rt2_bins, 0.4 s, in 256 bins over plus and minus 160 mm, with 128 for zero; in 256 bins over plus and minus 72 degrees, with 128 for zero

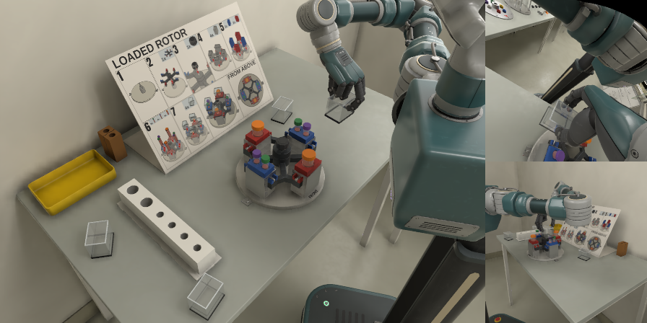R 202 -286 998, 0 -1 -100, -83 56 0, 40, tips 15 18 124, 24 73 125, 6 74 125, -9 40 57, -21 40 52. Base. Camera 263 551 1583, 17 -69 -71, -97 -23 -1

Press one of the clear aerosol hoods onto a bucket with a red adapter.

0 167 203 132 129 129 132 187 128 128 128 128 128 128 128 128 128 127 129 128 128 128 128 128 128 128
